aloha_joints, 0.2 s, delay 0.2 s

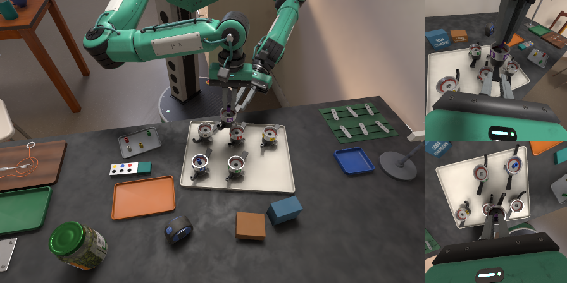R joints 60 60 -50 99 69 -103 -98, 600 -444 178, 10 -11 -99, -79 -61 -1, 11. L joints 67 -11 -84 62 -94 29 -23, 591 -371 121, 11 -87 -49, -99 -13 0, 17. Torso joints 583. Camera 902 -853 655, -41 46 -79, 74 67 0
[1.178, -0.186, -1.469, 1.076, -1.638, 0.507, -0.409, 0.16, 1.040, 1.053, -0.869, 1.721, 1.198, -1.797, -1.709, 0.10, 0.583]

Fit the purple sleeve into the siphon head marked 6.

[1.177, -0.185, -1.468, 1.078, -1.638, 0.505, -0.410, 0.00, 1.017, 1.055, -0.872, 1.717, 1.195, -1.771, -1.712, 0.00, 0.583]
